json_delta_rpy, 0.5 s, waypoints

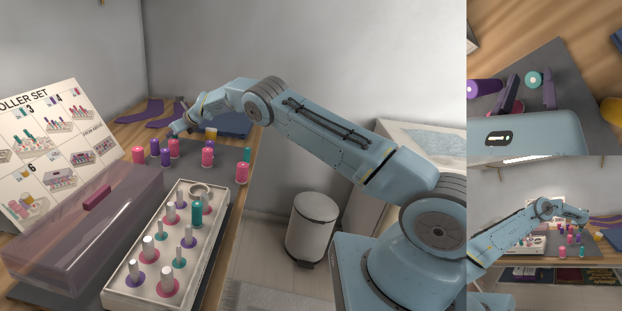R 732 -491 69, 67 -24 -70, -34 -94 0, 42. Base. Camera 364 413 523, 13 -86 -50, -98 -19 7

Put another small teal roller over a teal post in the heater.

{"arm": {"position": {"x": 0.2, "y": 0.3, "z": -0.5}, "rotation": {"roll": 0.4, "pitch": 0.6, "yaw": 0.1}, "grip": 0.02}}
